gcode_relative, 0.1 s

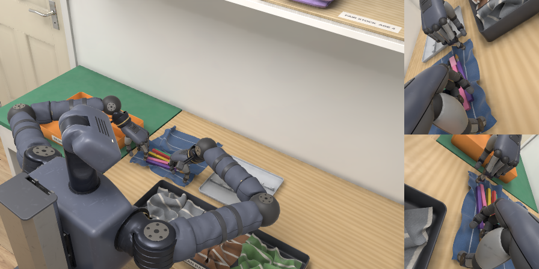R 483 41 38, 1 3 -100, 11 99 3, 27, tips 15 17 124, 15 76 125, 6 43 75, -10 40 66, -21 39 60. L 466 230 39, 1 -3 -100, -24 97 -4, 28, tips 15 -17 124, 15 -76 125, 6 -44 74, -10 -40 66, -22 -39 60. Camera -437 -707 1183, 64 45 -62, 61 -79 5

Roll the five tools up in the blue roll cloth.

T1 G91 G1 X0.0 Y0.0 Z0.0 A-0.1 B0.0 C0.7 S27.1
T2 G91 G1 X-0.4 Y-0.3 Z-0.1 A-0.1 B-0.1 C-0.8 S27.6
